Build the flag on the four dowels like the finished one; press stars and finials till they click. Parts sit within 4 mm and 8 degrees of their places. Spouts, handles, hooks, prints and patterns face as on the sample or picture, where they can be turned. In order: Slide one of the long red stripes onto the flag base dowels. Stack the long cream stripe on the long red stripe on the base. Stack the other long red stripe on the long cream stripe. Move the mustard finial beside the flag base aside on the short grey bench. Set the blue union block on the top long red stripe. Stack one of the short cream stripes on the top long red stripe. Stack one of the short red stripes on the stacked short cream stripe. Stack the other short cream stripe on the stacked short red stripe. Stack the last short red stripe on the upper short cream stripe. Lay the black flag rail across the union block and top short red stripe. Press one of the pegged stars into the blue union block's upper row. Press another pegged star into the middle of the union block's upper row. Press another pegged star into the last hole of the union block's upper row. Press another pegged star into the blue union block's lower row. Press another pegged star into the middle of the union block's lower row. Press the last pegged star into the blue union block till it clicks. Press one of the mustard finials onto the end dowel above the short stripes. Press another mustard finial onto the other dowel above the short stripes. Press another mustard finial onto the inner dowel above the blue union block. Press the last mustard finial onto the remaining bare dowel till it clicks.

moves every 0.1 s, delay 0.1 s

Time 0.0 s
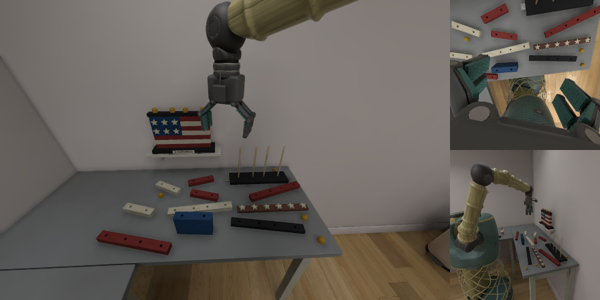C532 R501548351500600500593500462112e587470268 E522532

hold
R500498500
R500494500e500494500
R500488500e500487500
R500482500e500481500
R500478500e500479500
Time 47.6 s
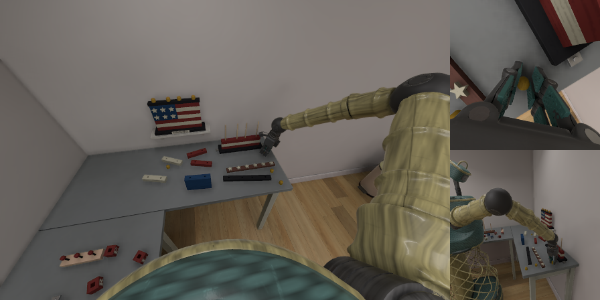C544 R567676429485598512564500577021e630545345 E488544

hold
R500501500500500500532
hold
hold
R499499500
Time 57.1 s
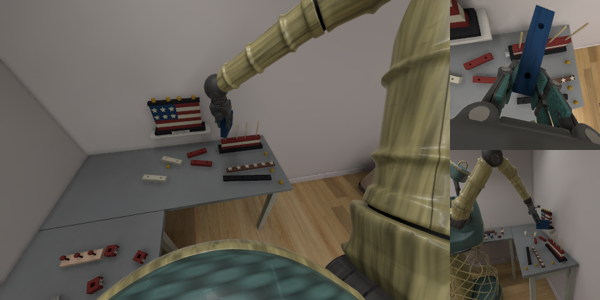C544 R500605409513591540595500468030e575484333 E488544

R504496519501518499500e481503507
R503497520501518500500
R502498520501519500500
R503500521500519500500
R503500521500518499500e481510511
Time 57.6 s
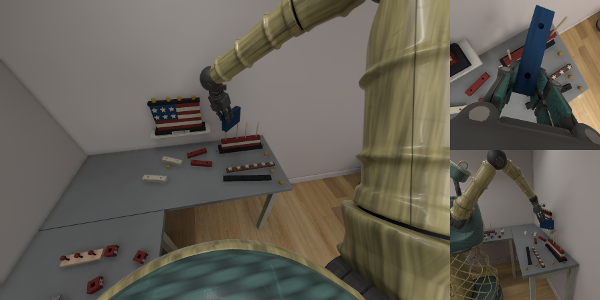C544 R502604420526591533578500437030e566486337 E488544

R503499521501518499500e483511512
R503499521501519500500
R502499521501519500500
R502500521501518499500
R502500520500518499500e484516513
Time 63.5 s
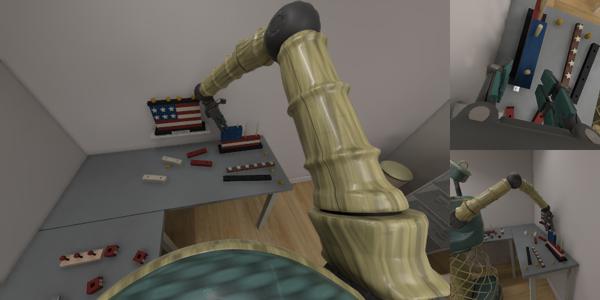C544 R496629440542590509519501402052e539513357 E488544

R484490493499487500500
R482498493500483500500
R481502491500482500500
R481502490500482500500e500495496
R481503490500481500500e502495497
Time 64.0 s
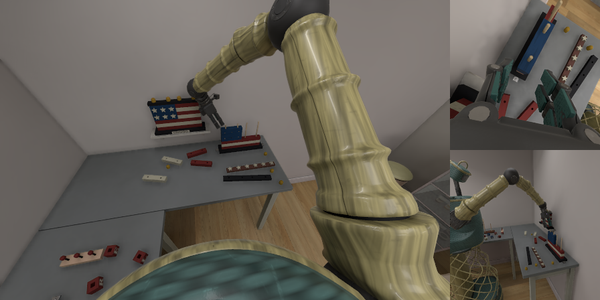C544 R489623437539590517540500408052e538506353 E488544

R482503491500481500500e502494497
R481502490500482500500e501495497
R480502490500482501500
R481503490500481501500
R482503491500481500500
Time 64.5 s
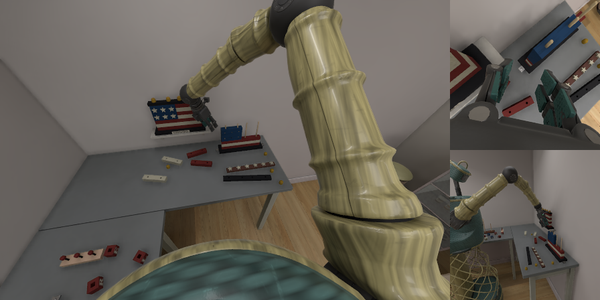C544 R477625431530590531572500430052e538504351 E488544

R482504491500482500500
R481506491500482500500e504501501
R482508491500481500500
R484509492499481500500
R484510492500482501500
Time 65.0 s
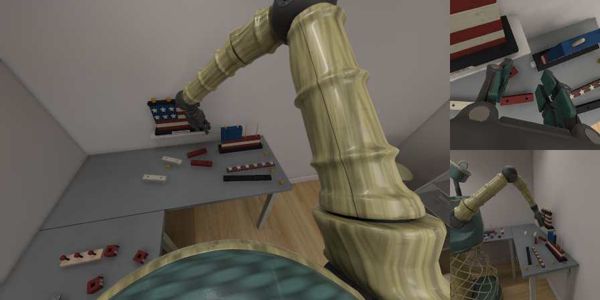C544 R468628426517590539592500460052e539503351 E488544

R484512492500481501500e505505505
R484513492500481500500e506508506
R485514493500481500500
R485514493500481500500
R485513493500481500500
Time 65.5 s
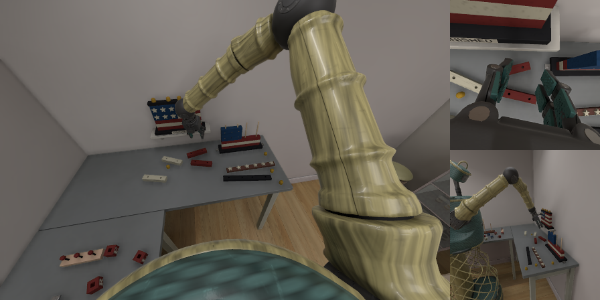C544 R459635422503590543600500494052e540506353 E488544

R485513492500482500500
R485514492499482501500e507512509
R485514493499481501500e509514510
R486514493500481500500e507514509
R485513492500481500500e506515509
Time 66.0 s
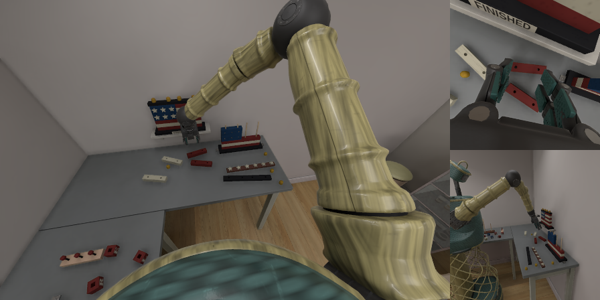C544 R452641418489591541597500526052e542512357 E488544

R484513492500482501500e506515509
R486514493500482501500e506517509
R486514493500481500500e506518509
R485514492500481500500e506520510
R485513492500481500500e506522511
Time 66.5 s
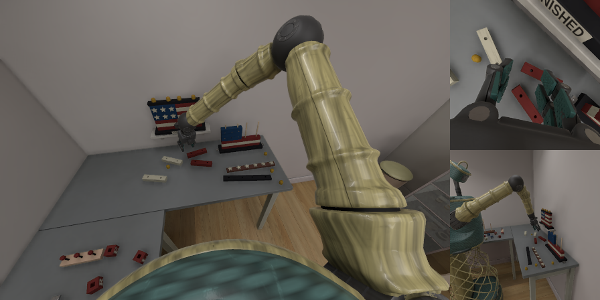C544 R442650414474591533579500561052e545520362 E488544

R485514491500481500500
R485514492500481500500
R486514492500481501500
R486514492499482501500e510532512
R488515493499482500500e511535512
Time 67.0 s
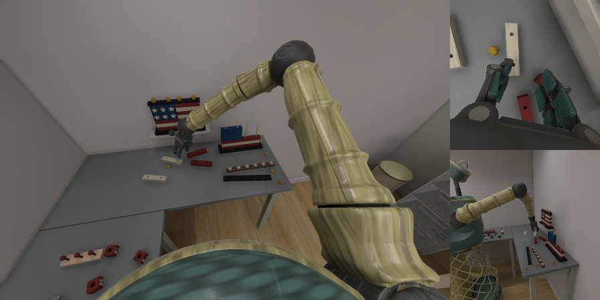C544 R434657409464591523553500585052e548533367 E488544

R492514496500483500500e510532510
R495512496500487501500
R497508498500492501500
R499503499500496500500
hold
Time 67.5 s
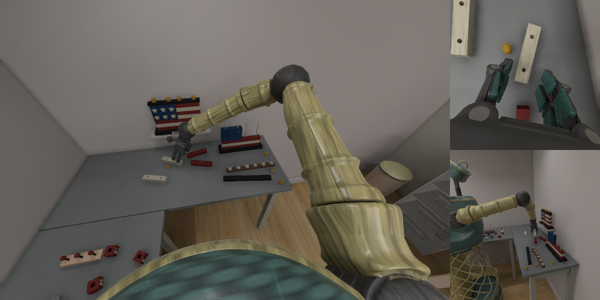C544 R430664407459591512530500595052e552548372 E488544

R500500500
hold
R500501500
R500505500
R500511499
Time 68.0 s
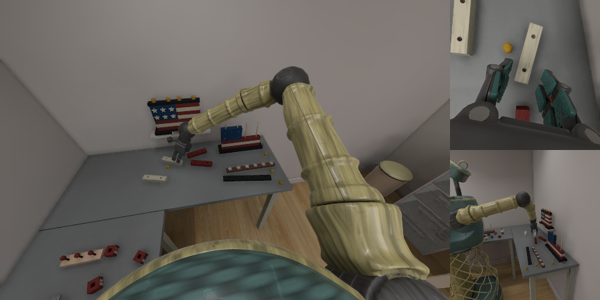C544 R430665407459591511528500596052e552548372 E488544

R500518499
R500521500500499500500e496515503
R499519500e496515503
R500514500e496510502
R500507499e499502500
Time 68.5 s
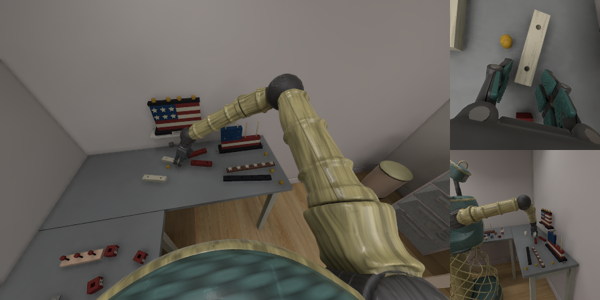C544 R430674407459591511527501596052e550554373 E488544

Re499501500
hold
hold
R500500500500500500460
R500500500500500500460
R500500500500500500460
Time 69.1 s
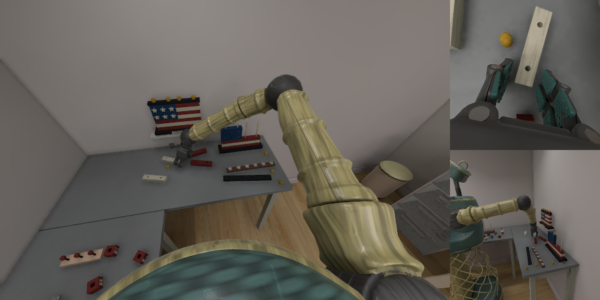C544 R430675407459591511527500596046e550555373 E488544

R500500500500500500470
hold
hold
R499495500
R499487500
R504479500
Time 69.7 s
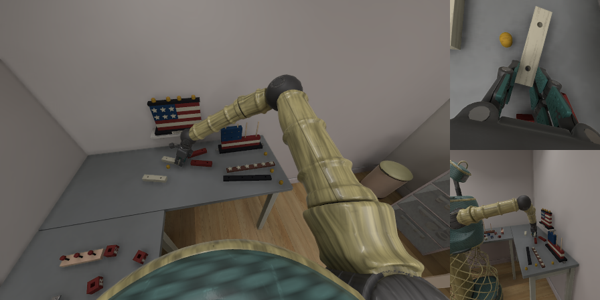C544 R430675407459591511527500596030e550554373 E488544

R511473501500499500500e519485497
R523471504500498500500e532488497
R536473507500496500500e545491496
R545475509500495501500e552495495
R548475509499495501500e556496492
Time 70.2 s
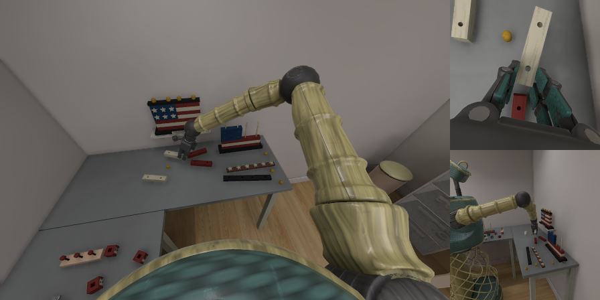C544 R437663408459591511525500597030e563547372 E488544

R549474509499495500500e554498490
R549475509500495499500e552499488
R549474509500495500500e551498486
R548475509499495500500e548500485
R549475510499495500500e545501484
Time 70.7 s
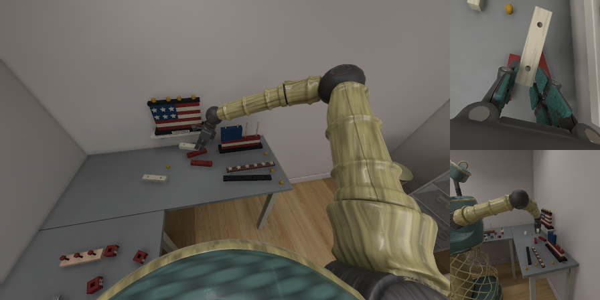C544 R466648413458590507515500599030e591545365 E488544

R549475509500495500500e544501482
R548474509500495500500e542501481
R549475509500495499500e539502481
R548475509500495500500e537502480
R549475510500495500500e534502480
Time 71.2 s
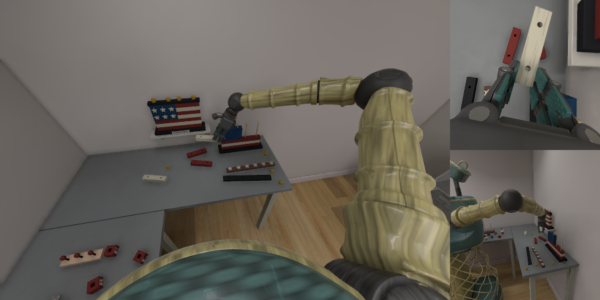C544 R493634419458591503506500600030e615546355 E488544

R549476511499495500500e530503481
R548478514499495499500e526504483
R548480518500495499500e522504485
R548483522500495500500e518505488
R547487526500495500500e512505492
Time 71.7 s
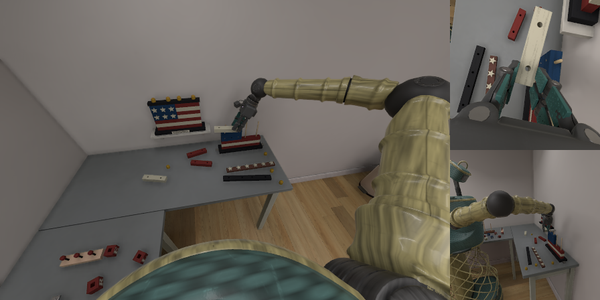C544 R519622425458591498496500600030e631548345 E488544

R546491530500495500500e506506497
R544495532500495499500e501507501
R542498535500495499500e496508505
R537501533500496499500e493507507
R530503528500496499500e492506507
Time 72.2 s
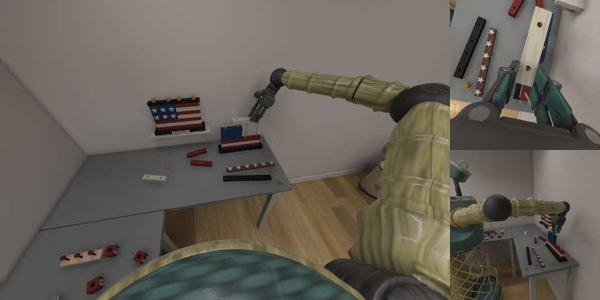C544 R544617442458591494486500599030e634551344 E488544

R519505519
R507504508501499500500
R501502502
hold
hold
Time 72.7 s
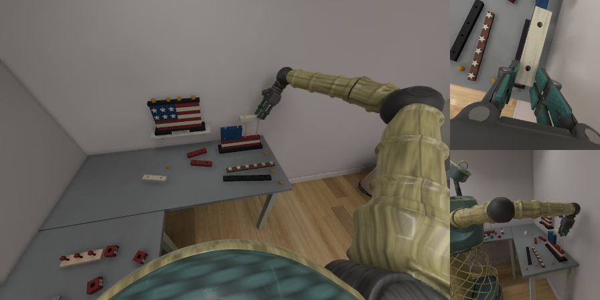C544 R554619450458591493482500598030e631554347 E488544

hold
hold
hold
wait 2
R503502500
R507506500
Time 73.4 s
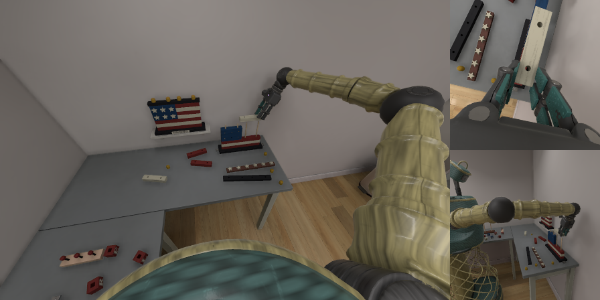C544 R554619450459591493483500598030e631554347 E488544

R510507500
R509507501501500500500
R505506501
R500505500
R499504500
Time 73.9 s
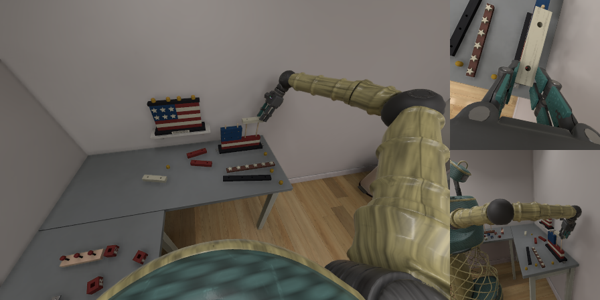C544 R558624451459591493483499598030e633556346 E488544

R499504500
R499506499
R498506499
R498503500
hold
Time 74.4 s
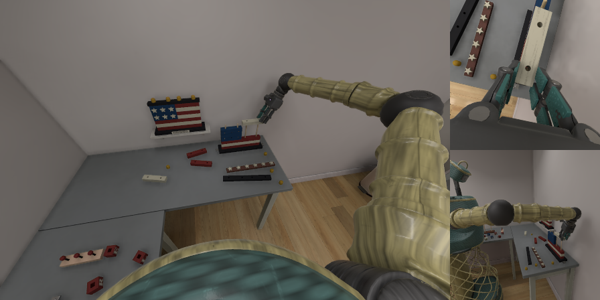C544 R558627451459591494483499598030e632556346 E488544

hold
R499506499
R499514499
R499525500e500512502
R499533500e499517504
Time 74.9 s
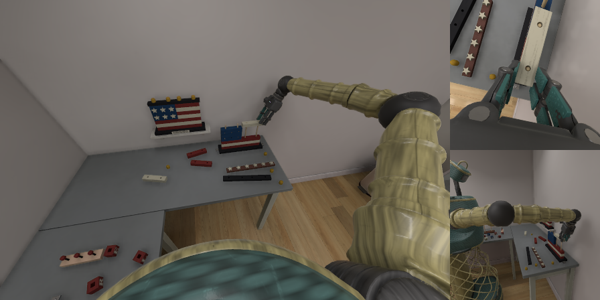C544 R558631451459591494483499598030e632558347 E488544

R499537500
R499538500
R499532500
R499525500
R499517500
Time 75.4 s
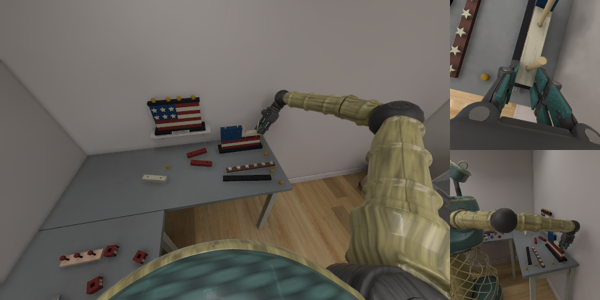C544 R558648451458591493482499598030e631565349 E488544

R499510500
R499504500
hold
hold
R499502500500500500523
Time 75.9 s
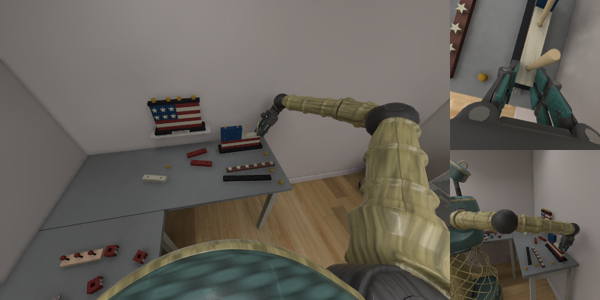C544 R558653452459591493482499598030e630567350 E488544

hold
hold
hold
R504496499
R509492501
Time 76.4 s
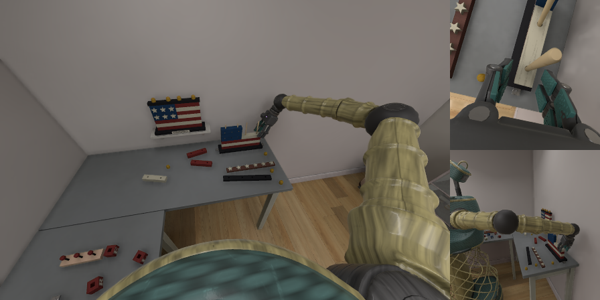C544 R558654451458591493482499598053e630567350 E488544

R518486502e508499494
R527480502e512497490
R528480495e516493486
R519486483500501500500e521493482
R503495471500502499500e524496479
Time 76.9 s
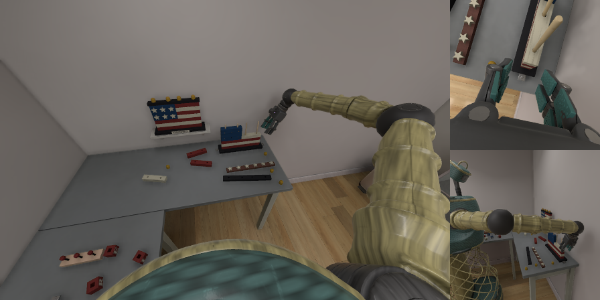C544 R569646451458591494483499598053e635566345 E488544

R487501463500504499500
R473504462500504500500
R462505465499504500500
R455505470499503500500
R452507474499503500500e495497504
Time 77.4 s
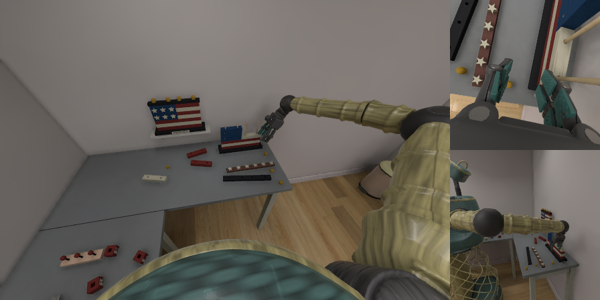C544 R560647434459591496489499599053e645563336 E488544

R451506476500503501500e492500508
R450507477500503501500e489497510
R450507478500504500500e485494513
R449508479499504500500e481495516
R449507481500503501500e479495517
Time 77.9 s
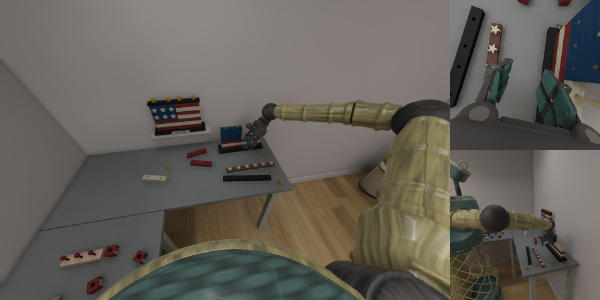C544 R531652419459591499496499600053e640561341 E488544

R449508483500503501500e475494519
R450508484500504500500e472493520
R449508485500504500500e469494521
R447509485500503500500e465494522
R448509487500503500500e462494522
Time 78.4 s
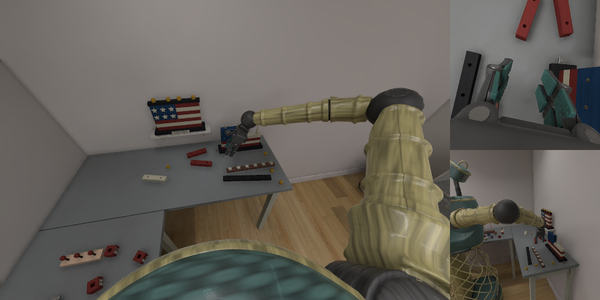C544 R504656410458591501503500600053e626557351 E488544

R449509488500503500500e461494521
R452511489500504501500e461495519
R461512490500503501500e465498516
R476512494500502500500e478501510
R489508497
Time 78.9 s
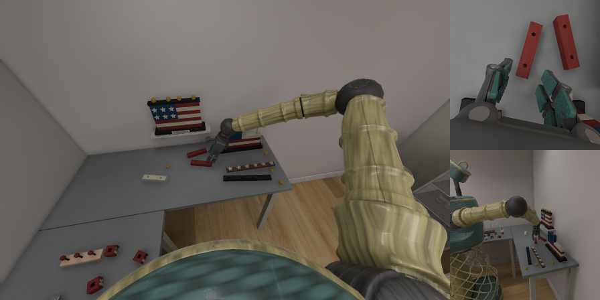C544 R480662404458591503508500600053e605554362 E488544

R497504499
hold
hold
hold
hold
hold
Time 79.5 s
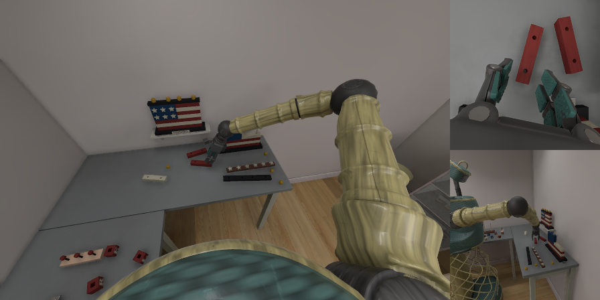C544 R478664404458591504509500600053e602555364 E488544

R501500500
hold
hold
hold
R499506501
R499512501
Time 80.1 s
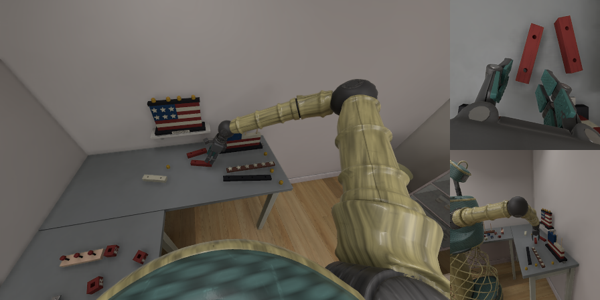C544 R478664404458591504509500600053e602555364 E488544

R500519501
R500522500
R500519500e498513503
R500514500e499511502
R500508500e499505501
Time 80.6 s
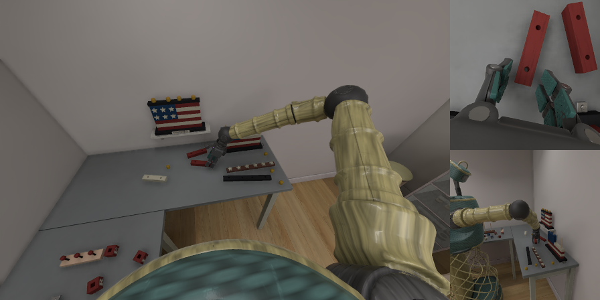C544 R478674405458591503509501600053e600560366 E488544

Re500500500
hold
hold
R500500500500500500460
R500500500500500500460
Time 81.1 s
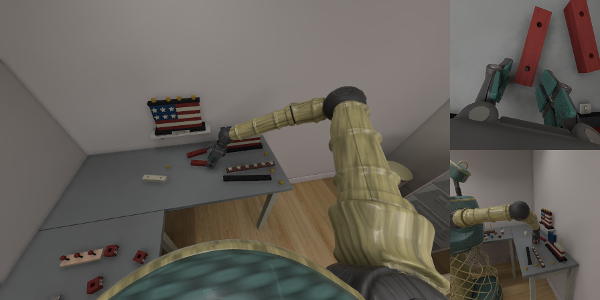C544 R478675405458591504509500600053e599561366 E488544

R500499500500500500460
R499499499500500500468
R499498499
R500492500
R501483501
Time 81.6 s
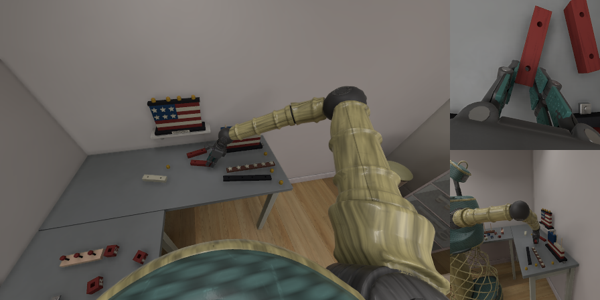C544 R478675404458591503509500600030e599561366 E488544

R505470503500499501500
R511459506500498500500e519486490
R517454510500497500500e525488487
R522454513500497500500e525488486
R526456515499496500500e526490485
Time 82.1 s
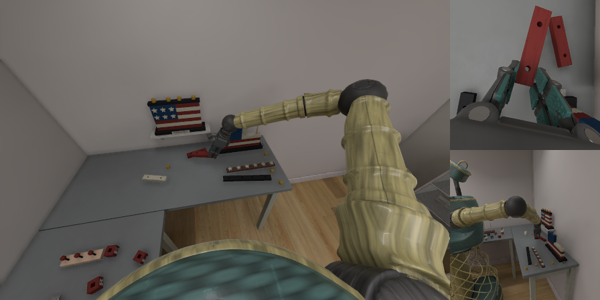C544 R484656408458591503506500600030e607554362 E488544

R528456517499496500500e525492485
R530460519500496500500e523495486
R532463521500496500500
R536467522500496500500
R538471523500496500500
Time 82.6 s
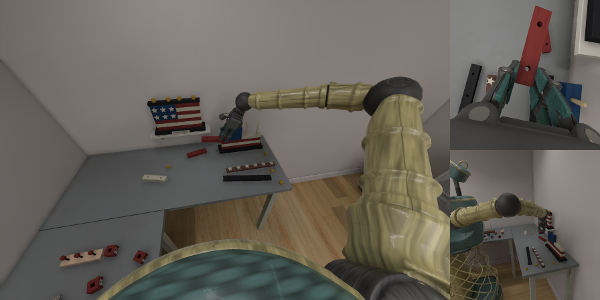C544 R501634418458591499498500600030e620550353 E488544

R540476524500496500500e518504489
R542479526500496499500e515505491
R543483527500497499500e512503492
R543485527500497500500e510502493
R543487526500496500500e508504495
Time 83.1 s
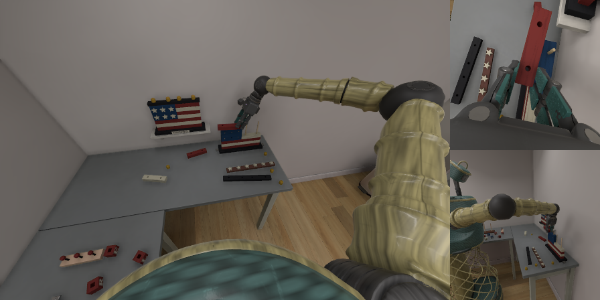C544 R524622432458591496492500600030e629551347 E488544

R545489527500496500500e506505497
R545493527500497499500e503505499
R544496527501497499500e501506501
R536500522501497500500
R527504517500497500500
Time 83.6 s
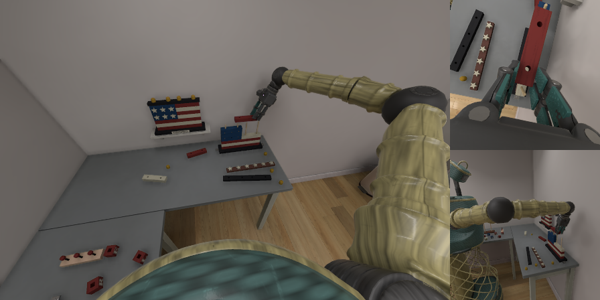C544 R548618447458591493484500599030e632553346 E488544

R514505509
R503503503
R499500500
hold
hold
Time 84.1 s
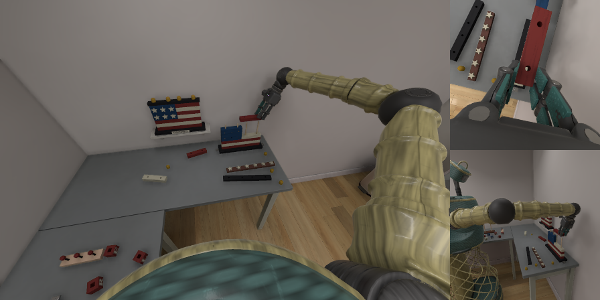C544 R554619451459591492482500598030e631555347 E488544

hold
hold
R499499499
R498499499
R498499499
hold
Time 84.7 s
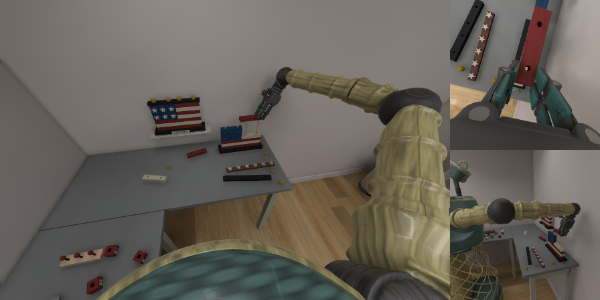C544 R554619450459591492483500598030e631555347 E488544

hold
R504502500501500500500
R508505501
R510507501
R510507501
R506507500
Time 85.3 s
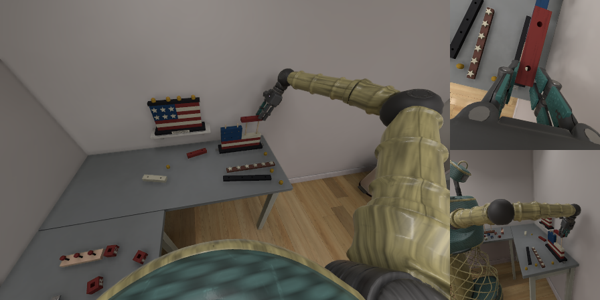C544 R556621451459591493483500598030e632556346 E488544

R501505500
R499505499
R499505499
R499506499
R499506500
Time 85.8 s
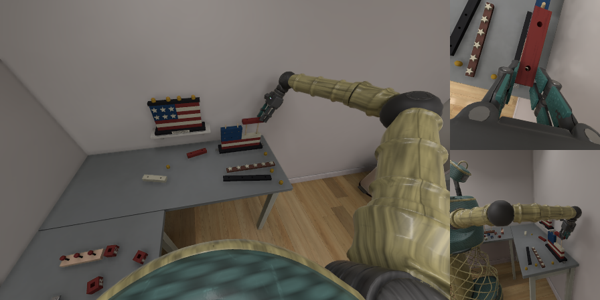C544 R558625451459591493483500598030e633557346 E488544

R499503500
hold
R499499499501500500500
hold
hold
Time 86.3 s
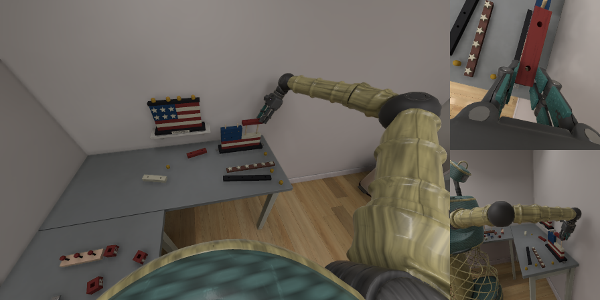C544 R558627451459591493483499598030e633558346 E488544

R500507500
R500516500
R500528500e499514504
R500535500e500518503
R499536500
